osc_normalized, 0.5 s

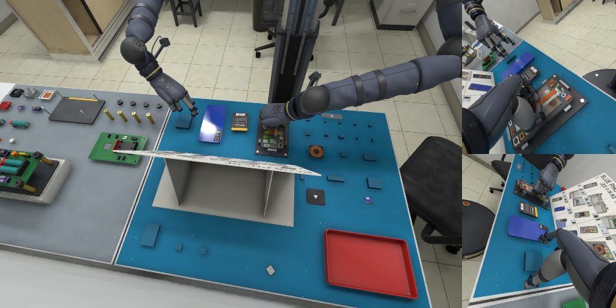R 353 -331 62, 0 1 -100, 29 96 1, 94, tips 15 -8 124, 24 101 126, 6 102 125, -10 40 66, -21 39 60. L 325 -12 24, -11 3 -99, 11 99 2, 0, tips 17 -35 105, 19 -55 107, 7 -44 68, -10 -41 60, -21 -40 54. Base. Camera 804 9 649, -46 -18 -87, -27 96 -5

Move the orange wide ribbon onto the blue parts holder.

[0.000, 0.000, 0.000, 0.000, 0.000, 0.000, -0.97, 0.000, 0.000, 0.000, 0.000, 0.000, 0.000, 0.000, 0.000, 0.000, 0.000, 0.000, 0.000, 0.000, 0.000, 0.000, 0.002, -0.002, 0.136, 0.000, 0.000, 0.000, 1.00, 0.005, -0.009, -0.003, 0.006, 0.007, -0.003, 0.000, -0.006, 0.001, 0.000, 0.000, 0.000, 0.000, 0.000, 0.000, 0.000, 0.000, 0.000]
